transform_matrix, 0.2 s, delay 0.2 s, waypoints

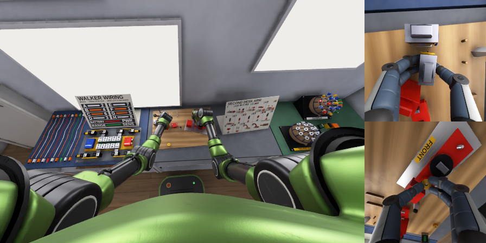R 580 -158 813, 0 0 -100, -89 -46 0, 8, tips 0 -11 143, 12 14 145, -12 14 146. L 625 137 764, 6 34 -94, 98 -18 0, 13, tips 0 16 145, 12 -14 146, -12 -14 145. Base. Camera 99 -6 1703, 49 -4 -87, -8 -100 0
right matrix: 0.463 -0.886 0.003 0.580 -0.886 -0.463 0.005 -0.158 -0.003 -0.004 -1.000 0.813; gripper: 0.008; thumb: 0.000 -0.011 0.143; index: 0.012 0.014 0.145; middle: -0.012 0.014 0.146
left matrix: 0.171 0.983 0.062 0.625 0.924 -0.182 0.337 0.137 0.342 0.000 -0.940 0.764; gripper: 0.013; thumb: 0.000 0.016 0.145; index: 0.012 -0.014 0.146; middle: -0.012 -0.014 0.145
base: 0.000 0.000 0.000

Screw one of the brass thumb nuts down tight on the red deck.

right matrix: 0.476 -0.879 0.003 0.580 -0.879 -0.476 0.001 -0.158 0.001 -0.003 -1.000 0.811; gripper: 0.018; thumb: 0.000 -0.019 0.145; index: 0.012 0.019 0.146; middle: -0.012 0.019 0.147
left matrix: 0.170 0.983 0.064 0.625 0.924 -0.181 0.335 0.137 0.341 0.002 -0.940 0.764; gripper: 0.001; thumb: 0.000 -0.015 0.128; index: 0.012 0.011 0.134; middle: -0.012 0.011 0.133
